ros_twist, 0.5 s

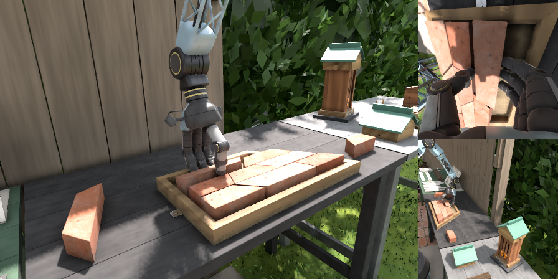R 557 -269 68, -22 26 -94, 62 -71 -33, 52, tips 0 -40 176, 30 35 178, 0 35 178, -30 35 178. Base. Camera 471 365 363, 13 -94 -33, -99 -13 -4

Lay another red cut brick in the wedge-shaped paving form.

twist: {linear: {x: -0.025, y: 0.027, z: 0.009}, angular: {x: 0.00, y: 0.00, z: 0.00}}
gripper: {position: 0.069}
thumb: {thumb_x: 0.000, thumb_y: -0.022, thumb_z: 0.000}
index: {index_x: 0.000, index_y: 0.021, index_z: 0.000}
middle: {middle_x: 0.000, middle_y: 0.021, middle_z: 0.000}
ring: {ring_x: 0.000, ring_y: 0.022, ring_z: 0.000}
cmd_vel: {linear: {x: 0.000, y: 0.000}, angular: {z: 0.000}}
